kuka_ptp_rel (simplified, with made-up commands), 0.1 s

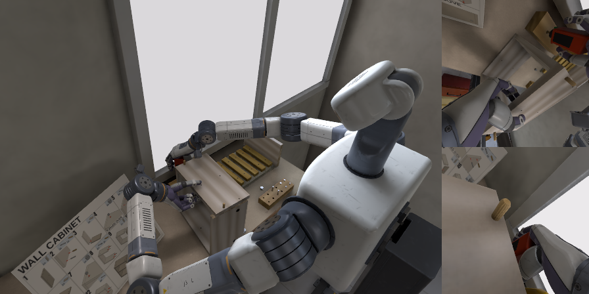R joints 67 13 -81 61 62 -45 10, 683 20 155, 2 0 -100, 76 65 2, 62, tips 15 8 124, 21 85 126, 4 85 125, -12 86 122, -28 88 110. L joints 36 39 -38 92 103 -85 105, 482 94 251, -30 -95 0, -1 1 100, 38, tips 15 -20 124, 24 -73 125, 6 -73 126, -10 -40 66, -21 -39 59. Torso joints 920. Base. Camera -71 545 1031, 54 -55 -64, -69 -73 4

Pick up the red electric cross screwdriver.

R: GRIP(58.5)
R: SET_index({index_x 0.0, index_y -4.0, index_z 0.0})
R: SET_middle({middle_x 0.0, middle_y -4.0, middle_z 0.0})
R: SET_ring({ring_x 0.0, ring_y -4.8, ring_z 0.0})
R: SET_little({little_x -0.1, little_y -3.5, little_z 0.7})
L: GRIP(38.1)
